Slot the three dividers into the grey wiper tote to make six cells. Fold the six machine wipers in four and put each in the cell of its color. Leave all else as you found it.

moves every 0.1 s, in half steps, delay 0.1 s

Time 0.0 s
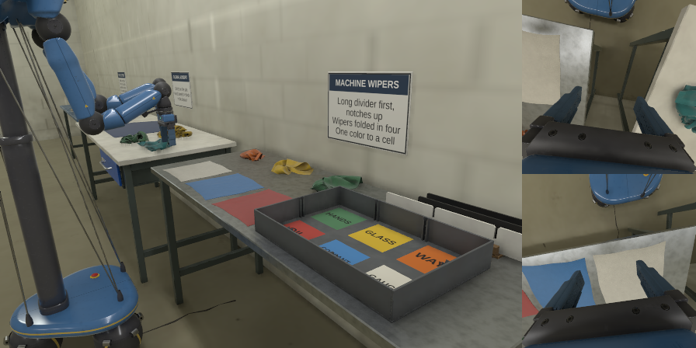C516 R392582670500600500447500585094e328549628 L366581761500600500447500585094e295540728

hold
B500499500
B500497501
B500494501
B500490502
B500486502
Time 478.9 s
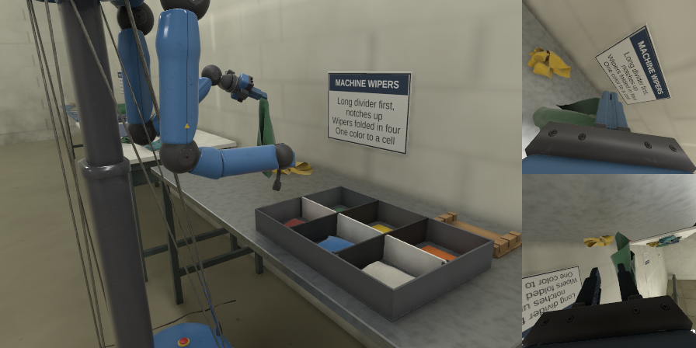C516 R512586578502534594400500502032e446550479 L503532628583541538556430455002e394550575

hold
hold
hold
hold
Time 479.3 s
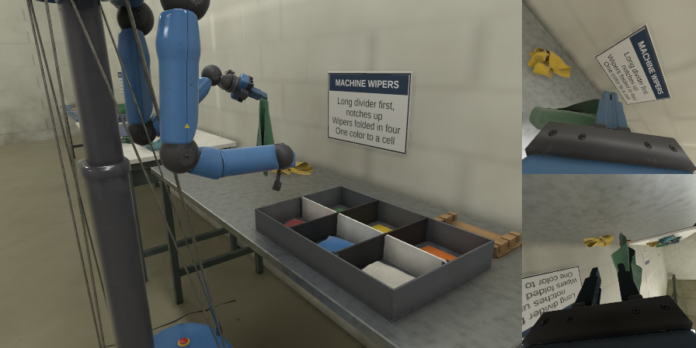C516 R512586578502534594400500501032e446550479 L503532628583541538556430455002e394550575

hold
hold
hold
hold
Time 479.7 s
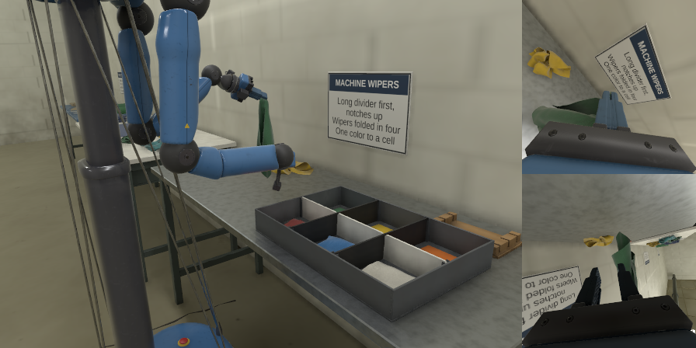C516 R512586578502534594400500501032e446550479 L503532628583541538556430455002e394550575

hold
hold
hold
hold
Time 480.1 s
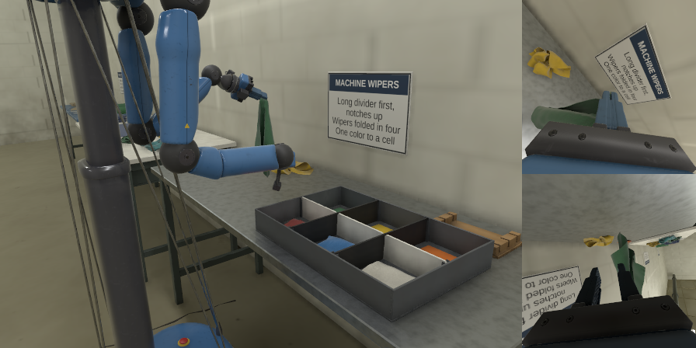C516 R512586578502534594400500502032e446550479 L503532628583541538556430455002e394550575

hold
hold
hold
hold
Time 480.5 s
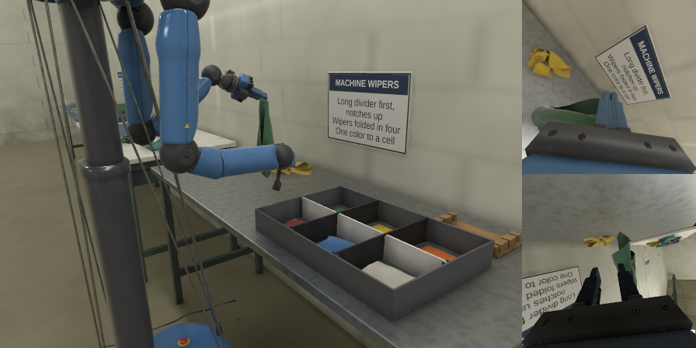C516 R512586578502534594400500502032e446550479 L503532628583541538556430455002e394550575

hold
hold
hold
hold
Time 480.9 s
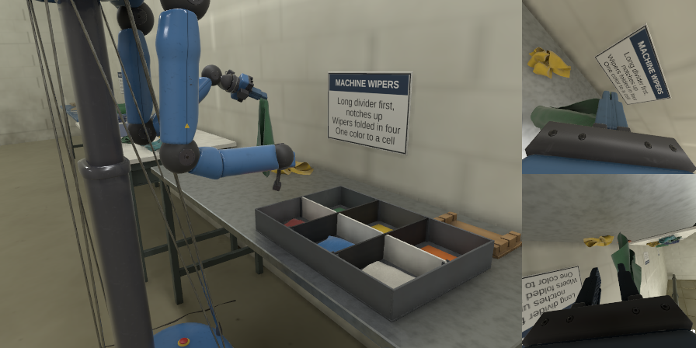C516 R512586578502534594400500502032e446550479 L503532628583541538556430455002e394550575

hold
hold
hold
hold
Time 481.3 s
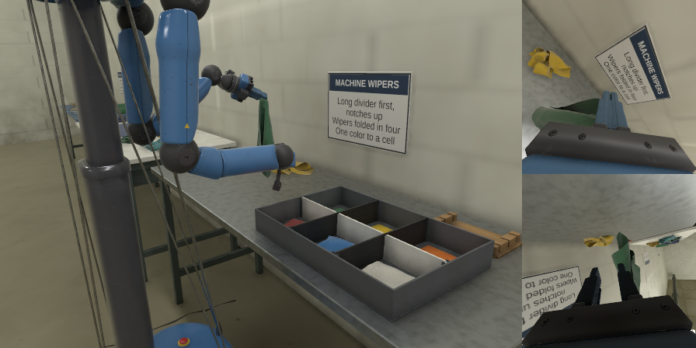C516 R512586578502534594400500501032e446550479 L503532628583541538556430455002e394550575

hold
hold
hold
hold
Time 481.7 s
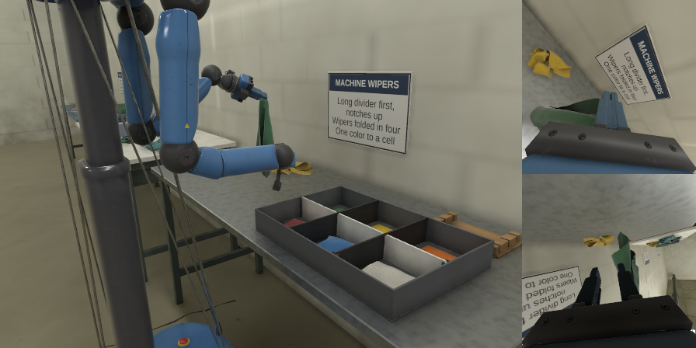C516 R512586578502534594400500501032e446550479 L503532628583541538556430455002e394550575

hold
hold
hold
hold
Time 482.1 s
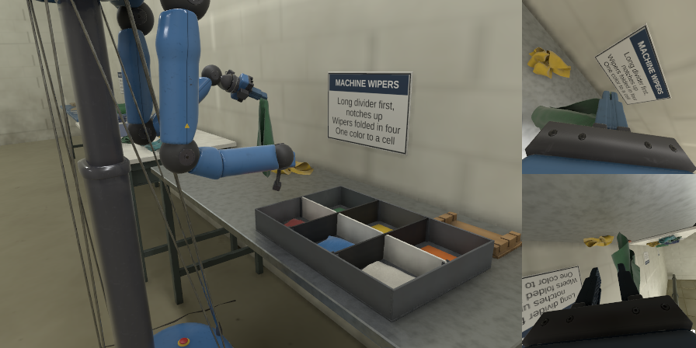C516 R512586578502534594400500501032e446550479 L503532628583541538556430455002e394550575

hold
hold
hold
hold
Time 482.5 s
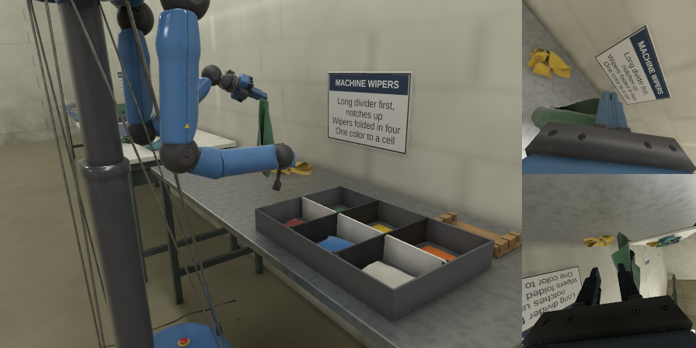C516 R512586578502534594400500502032e446550479 L503532628583541538556430455002e394550575

hold
hold
hold
R494496505500502500494
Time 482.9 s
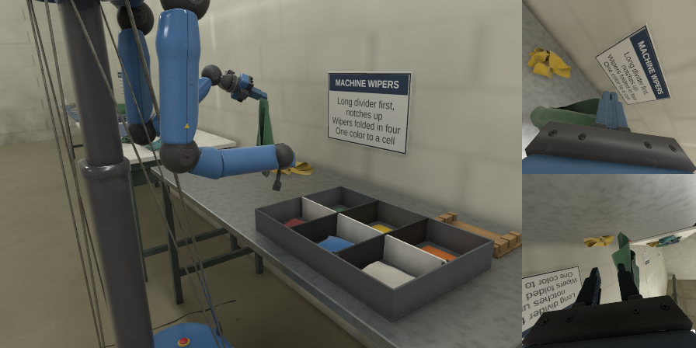C516 R512586578502534594400500502032e446550479 L503532628583541538556430455002e394550575

R489492509497504500500
R482488512497508500500
R477484519497512500500
R470480524494514499500
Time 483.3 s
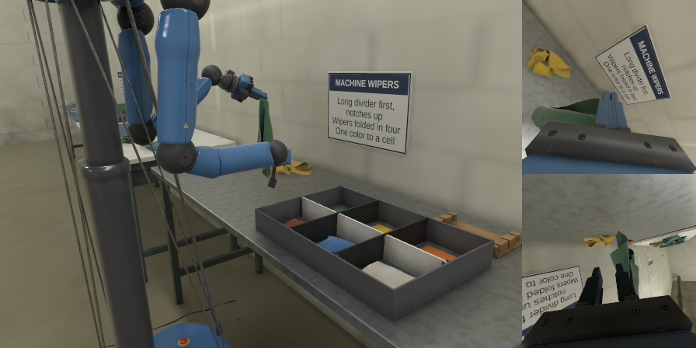C516 R508583581507536593400501508026e444549475 L503532628583541538556430455002e394550575

R467476526492516499500
R466474528493518498500
R464474529494516499500
R464474529493516501500
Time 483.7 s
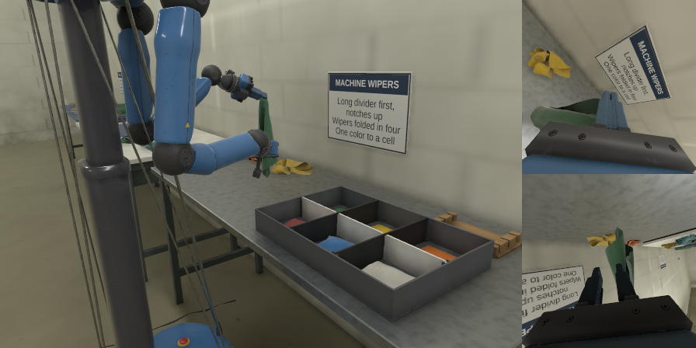C516 R501578587519542589402503520026e445548468 L503532628583541538556430455002e394550575

R467476529493518501500
R470482532494516499500
R475488533494514499500
R482496532497510500500
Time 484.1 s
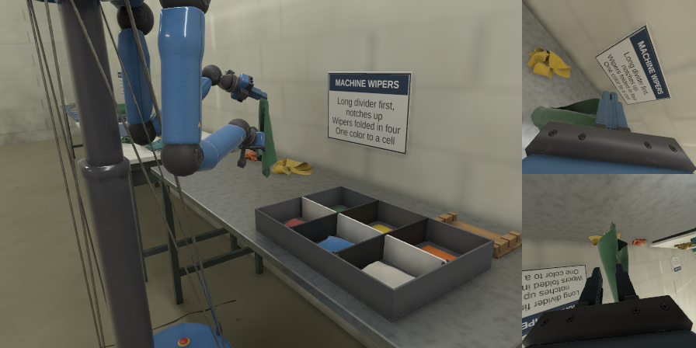C516 R494574594530546584405504531026e451549469 L503532628583541538556430455002e394550575

R488502530
R493504523
R495504517
R498502510
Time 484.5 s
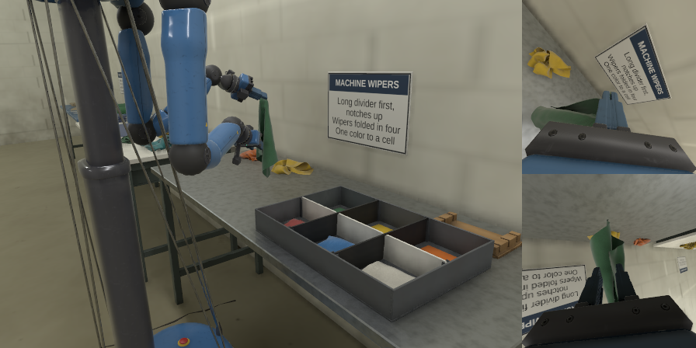C516 R492575600531546583406504533026e454550473 L503532628583541538556430455002e394550575

hold
hold
hold
R504504505
R506508511
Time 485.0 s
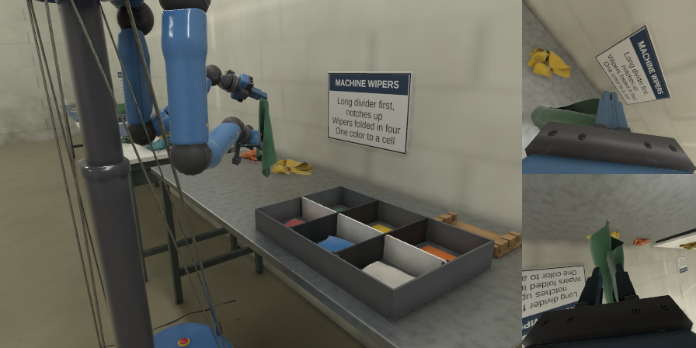C516 R492575600531546583406504533026e454550474 L503532628583541538556430455002e394550575

R507510518
R509512524
R510514525
R509514524
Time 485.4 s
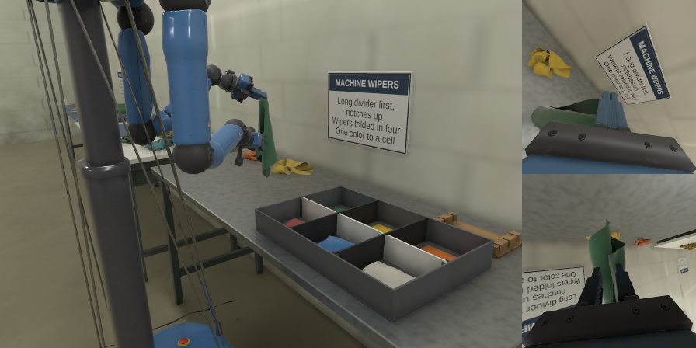C516 R494578605531546583406504533026e455550479 L503532628583541538556430455002e394550575

R508510519
R506506513
R502504506
hold
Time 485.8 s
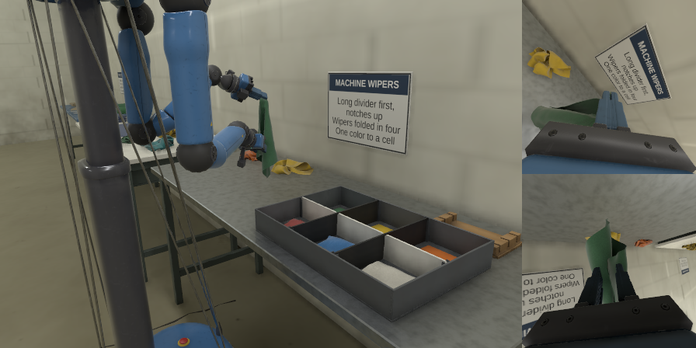C516 R496580608531546583406504533026e456551482 L503532628583541538556430455002e394550575

hold
R500500500499502498474
hold
R498498501500500500500
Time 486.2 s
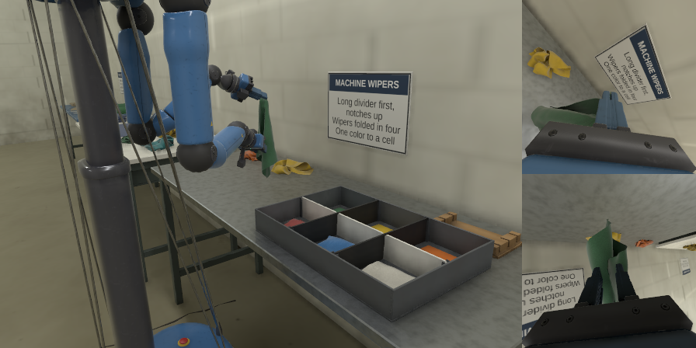C516 R496580608532546583406505534026e456551482 L503532628583541538556430455002e394550575

hold
hold
hold
hold
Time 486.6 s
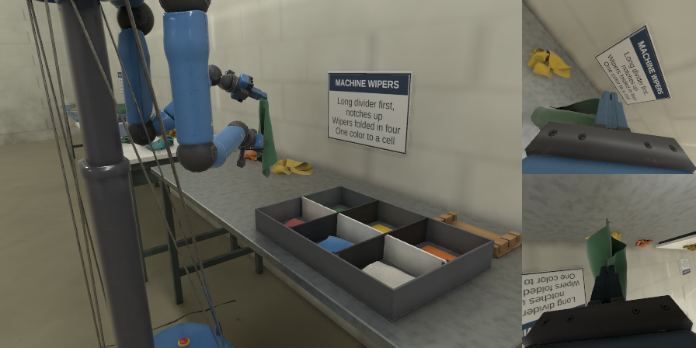C516 R496580608532546583406505534002e456551482 L503532628583541538556430455002e394550575

hold
hold
hold
hold
R505498496496498498500 L500500503498496501500
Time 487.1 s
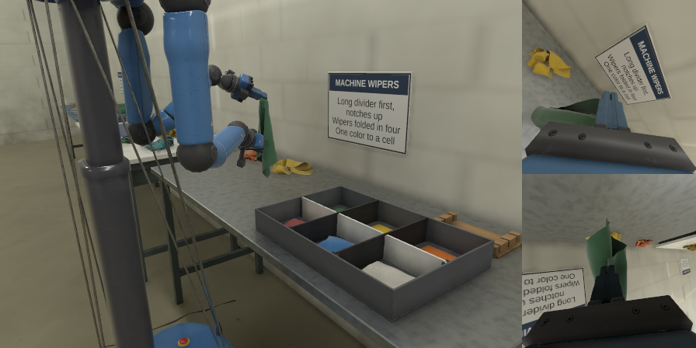C516 R496580608532546583406505534002e456551482 L503532628583541538556430455002e394550575

R511496494493496495500 L499500506496494501500
R516492495490496490500 L502500509494492499500
R521488494486494486500 L501502514492488499500
R527484489482492484500 L501506517490486500500
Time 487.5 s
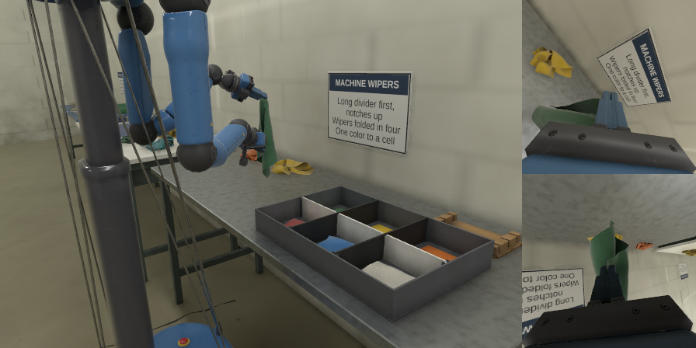C516 R498578607532549581405512530002e456551483 L503532630581543541558429460002e396551576

R531482485479492481500 L501508520488484502500
R534480485478492479500 L500508523487482500500
R536478487478492479500 L499510521487480500500
R536476487476492480500 L498512523487480500500
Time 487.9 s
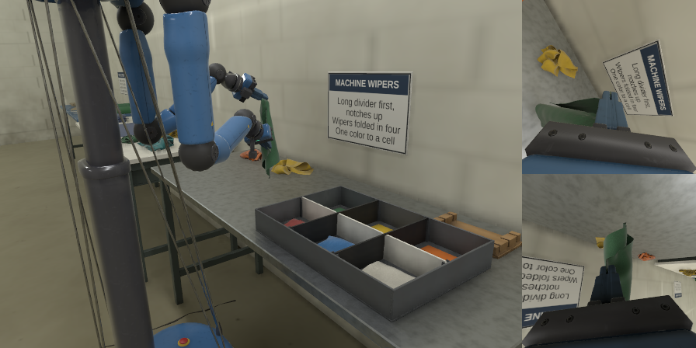C516 R505574604535557575407530521002e457551487 L503534634575547547562426475002e400551578

R536474487476492480500 L498514523486482501500
R537472488478492479500 L496516521486482501500
R535470489478490479500 L497516518487482500500
R535470489475490479500 L498518517487482500500
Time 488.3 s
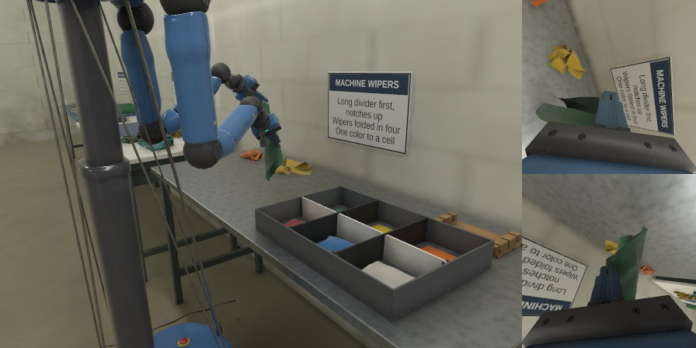C516 R513569601539564567412546508002e460551492 L503537639568553552565424492002e403551579

R535466492477492478500 L499520514487480500500
R533466494478492479500 L500522513487480500500
R533468496478492479500 L500520513487482500500
R532468498478492479500 L500520510487482500500
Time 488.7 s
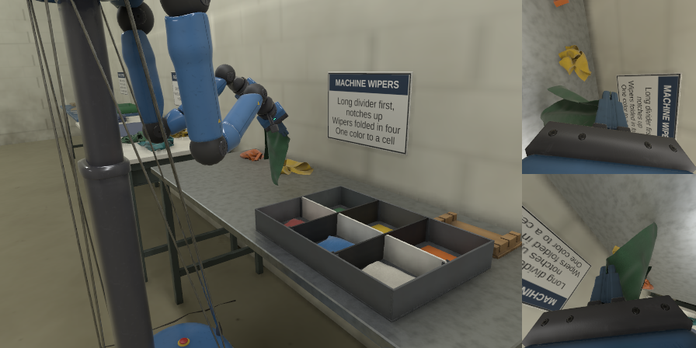C516 R521561600545568558420560492002e463550499 L503542642560558556565424509002e407550581

R530466499476490480500 L502520509487482500500
R531466500476490480500 L505520506484482500500
R530470502479492481500 L505518506486482499500
R523476502481492482500 L504516505490484500500
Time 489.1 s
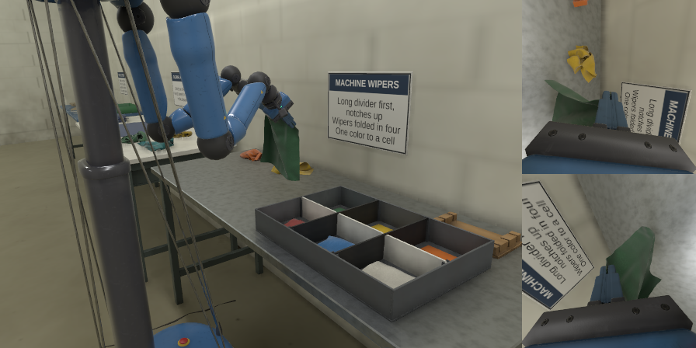C516 R528554600552570549431568475002e467548507 L503547644552564557562426526002e410550582

R517480502485494484500 L504512502491488502500
R513484500488496489500 L504508502493492501500
R508488501491496492500 L503504500494494499500
R506494501 L500502500
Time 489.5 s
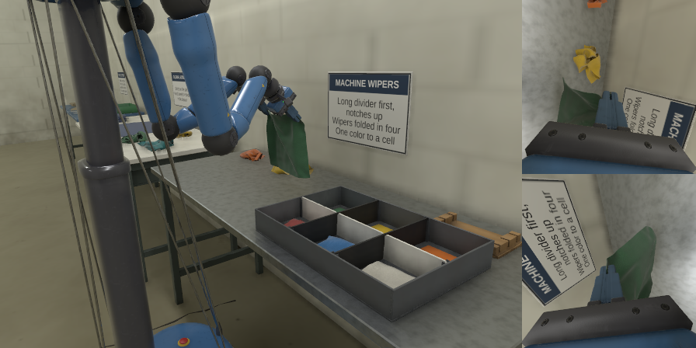C516 R532550600557570544440571465002e468547510 L504549645547567557560428535002e413550583

hold
hold
hold
hold
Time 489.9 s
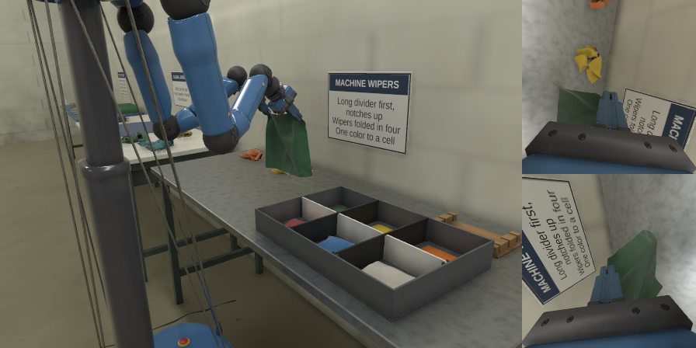C516 R532550600557570543441572464002e469547511 L504549645547568557560428536002e413550584

hold
hold
hold
hold
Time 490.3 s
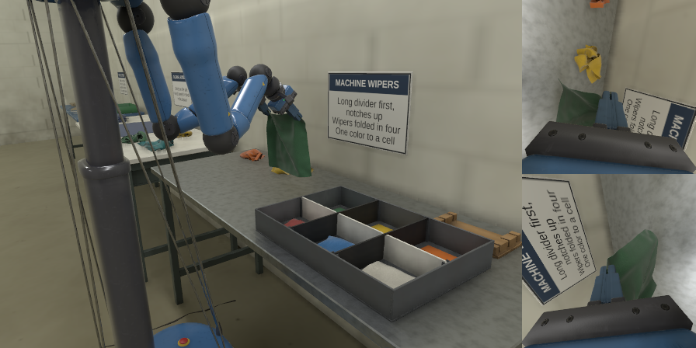C516 R532550600557570543441572464002e469547511 L504549645547568557560428536002e413550584

hold
hold
hold
hold
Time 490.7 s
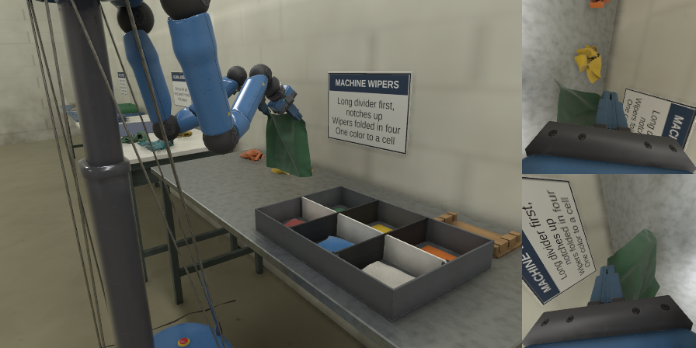C516 R532550600557570543441572464002e469547511 L504549645547568557560428536002e413550584

hold
hold
hold
hold
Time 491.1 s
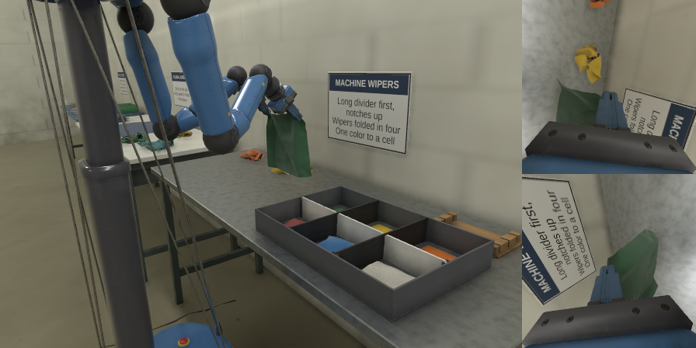C516 R532550600557570543441572464002e469547511 L504549645547568557560428536002e413550584

hold
hold
hold
hold
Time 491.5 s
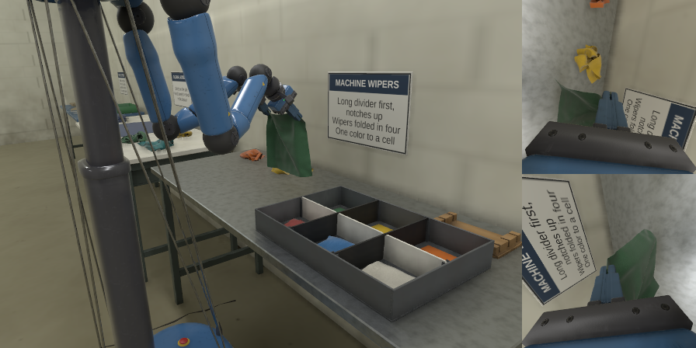C516 R532550600557570543441572464002e469547511 L504549645547568557560428536002e413550584

hold
hold
L500500500
R504502502 L505504503499500498500
R509506505 L511506507
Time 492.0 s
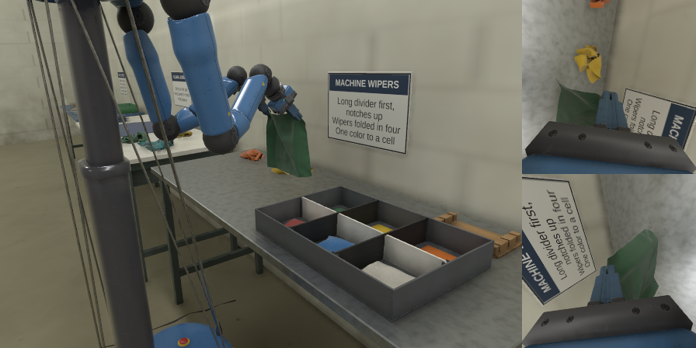C516 R532550600557570543441572464002e469547511 L504550645547568557559428536002e414550584

R518510509501498502500 L514510511496502498500
R522514511 L518516516496504498500
R529518513503498500500 L525520521495506497500
R530524514 L528522521495508497500
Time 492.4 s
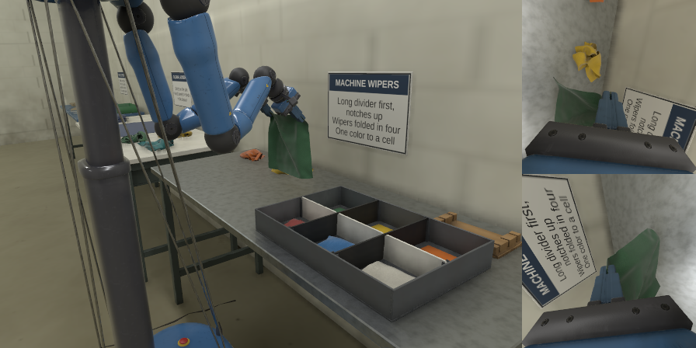C516 R536552602556570544440572464002e471546512 L508553648549568554559428537002e416549586

R524526511503498500500 L522524518495506497500
R515526506 L512528511495506497500
R502530499 L500530503
R490532490 L488534494
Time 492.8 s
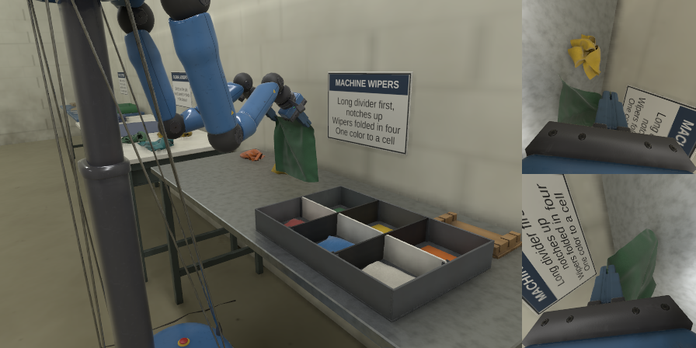C516 R541559604556569546440572464002e471546511 L513559651553569549559428537002e416549587

R480534485 L480534488
R476534483 L475534485
R473534483 L472534484
R472534481 L472534484
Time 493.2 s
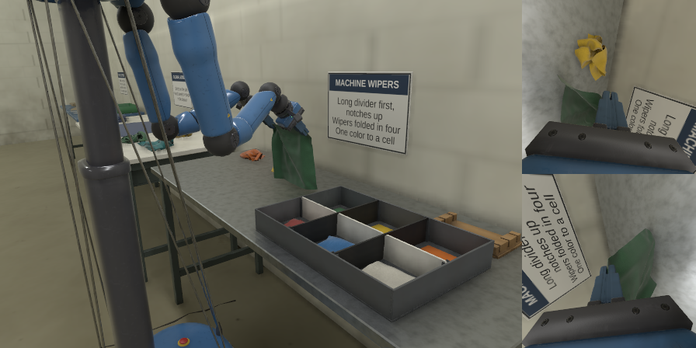C516 R537566601556569546440572464002e467548506 L508566649553569549559428537002e409550583

R472534481498498501500 L471532483
R471532483 L469532481
R469530481 L471532483
R469530481 L471532483498500501500
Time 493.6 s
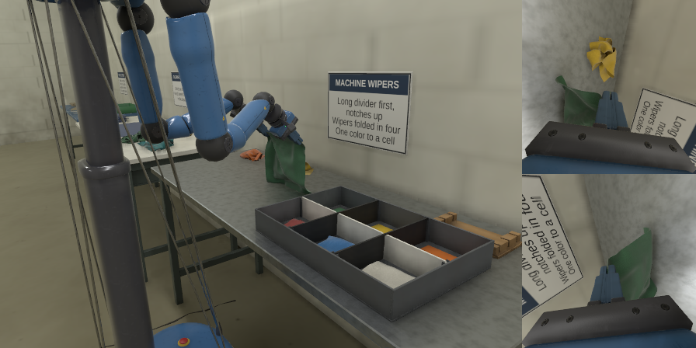C516 R530574598555570546440571463002e463550499 L502574645553569549559428537002e401551578

R471532480498500501500 L469532481
R472532481 L472532481
R471532483 L472532481
R469532481498500501500 L469532481500500503500
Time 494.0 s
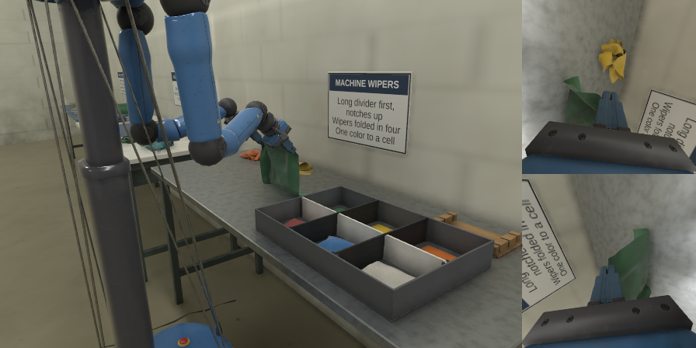C516 R524581594555570546440571463002e460550493 L495581641553570548560429537002e393550574

R469532481500500503500 L468532482
R469532481500500503500 L469530481498498501500
R471532480498500501500 L469532481497498503500
R469530481498500501500 L469532481
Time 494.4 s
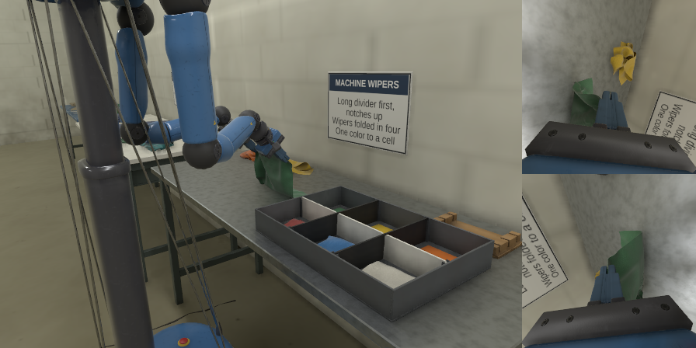C516 R517588589554571545439570463002e458551487 L488588636552571548561430538002e386549571

R469530481500500503500 L471530483498500501500
R469532481 L469530481500500503500
R469532481497500503500 L469532481498500504500
R469532481 L469532481
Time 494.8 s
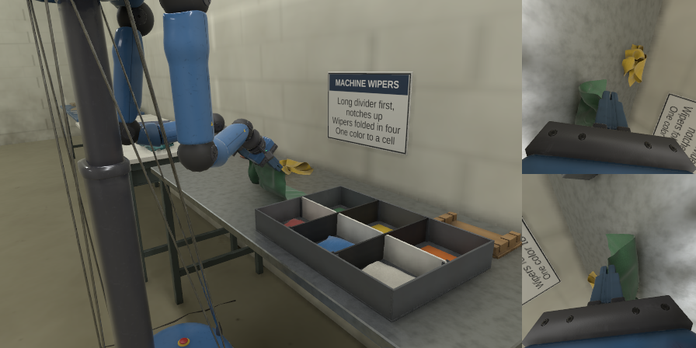C516 R510595585553572545438569463002e456551482 L482595632550572548562431538002e380548568

R469532481 L469532481498500501500
R469532481500498503500 L469532481498500501500
R469530481498498504500 L469532481498500504500
R469532481497500505500 L469532481498500504500
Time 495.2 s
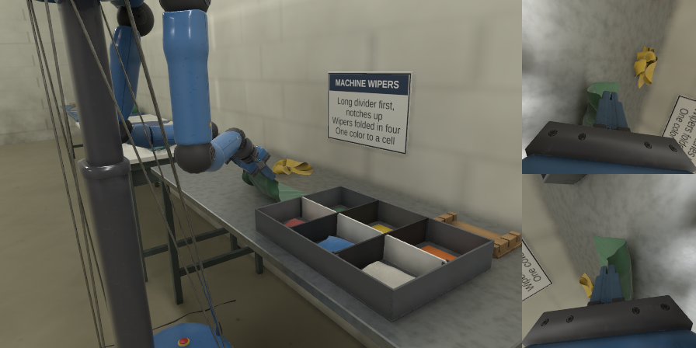C516 R503602581551574544437567462002e455550477 L475602628549573547563433539002e375546565

R469532481 L469532481498500504500
R469532481498500504500 L469532481497500505500
R468532480497500505500 L469530481495500504500
R468530480497500505500 L468530480497500505500
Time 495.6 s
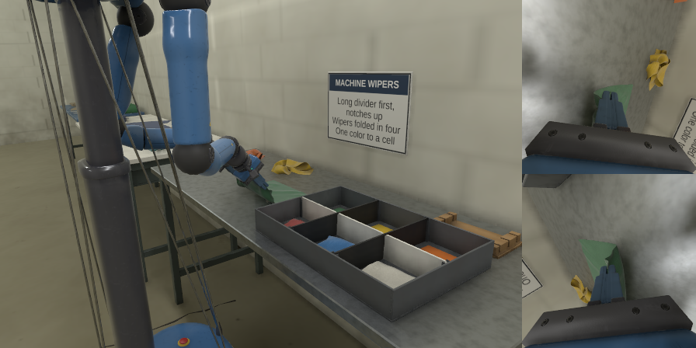C516 R496609577549576543435565461002e455550474 L468609624547576545565436540002e370544563

R468528480497500505500 L466530481497500505500
R468528480497500505500 L469528481497500505500
R471524483497498505500 L469524481497500505500
R475518485497498505500 L475518485498500504500
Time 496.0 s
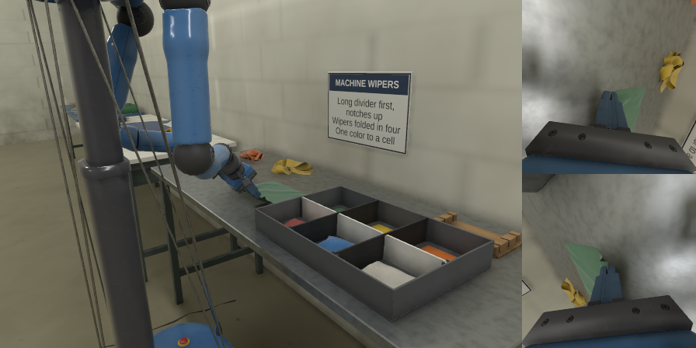C516 R489616572547579541432561459002e456549471 L461616620544579543568439542002e366543562

R480512488498500504500 L481512487497500503500
R488508492 L487508490
R493504495498500501500
hold
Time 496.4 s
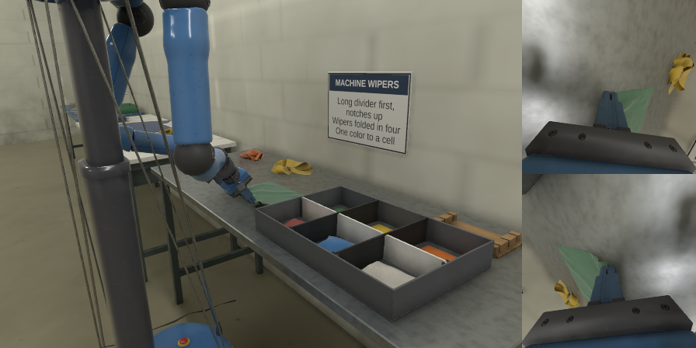C516 R485618570545580540431559458002e457549470 L457618617543580542569441543002e364542561

hold
hold
R500500500500500500518 L498500501501500502518
hold
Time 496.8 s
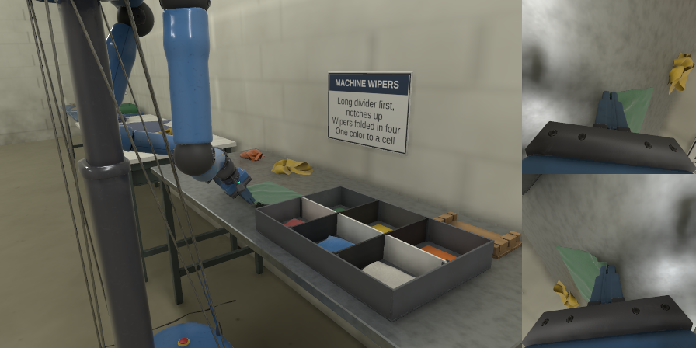C516 R485618570545580539431559458002e457549470 L457618617543580542569441542002e364542561

hold
R500498500
hold
hold
